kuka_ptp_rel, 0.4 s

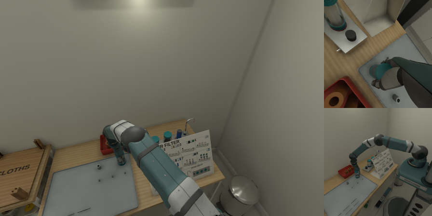R joints -23 71 59 50 -167, 673 238 96, 59 11 -80, -79 -14 -60, 67, tips 16 44 124, 23 124 115, 4 129 120. Torso joints 756. Base. Camera 22 146 940, 74 -25 -62, -32 -95 0

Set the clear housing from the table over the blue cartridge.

PTP_REL {A1 1.20, A2 -7.15, A3 4.88, A4 2.28, A5 0.28}
GRIP(52.4)
SET_thumb({thumb_x -0.9, thumb_y 0.5, thumb_z -0.4})
SET_middle({middle_x 0.0, middle_y -1.9, middle_z 0.9})
